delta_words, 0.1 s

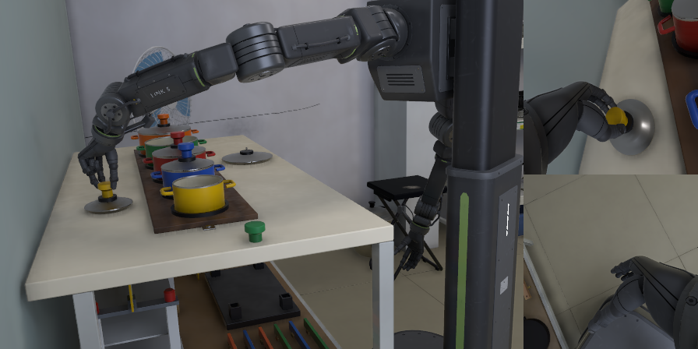R 427 736 1682, -70 63 -33, 40 73 55, 81, tips 13 -10 103, 18 89 104, 3 90 105, -11 90 102, -24 88 86. L -356 272 1111, 1 100 -1, 77 -1 -64, 27, tips 16 -19 104, 20 -59 105, 4 -58 104, -8 -34 48, -18 -34 43. Base. Camera 1177, -1 24 97, 100 6 0

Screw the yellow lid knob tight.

R right 0i500500500r500500500 L up 1 away 1 cw 8 close 13t499500500i500499500m500499500r500501500l500501500 B500500500
